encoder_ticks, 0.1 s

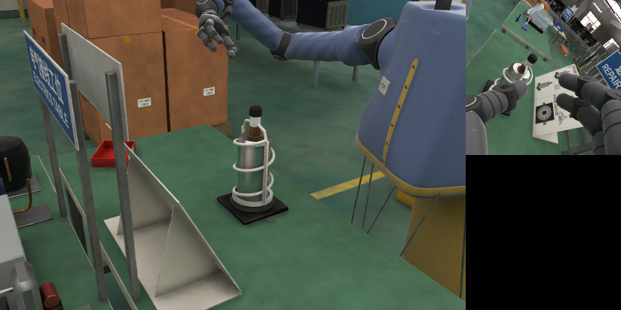R joints 48 69 -19 118 -60 52 121, 593 -256 408, -8 95 -29, 77 24 59, 39, tips 0 -33 176, 15 29 177, -15 29 177. Torso joints 536. Camera 806 1102 720, -16 -88 -44, -98 17 1
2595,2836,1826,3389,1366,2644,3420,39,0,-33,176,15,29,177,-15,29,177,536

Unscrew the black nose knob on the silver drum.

2675,2810,1773,3382,1302,2644,3354,45,0,-34,176,15,33,178,-15,33,178,537
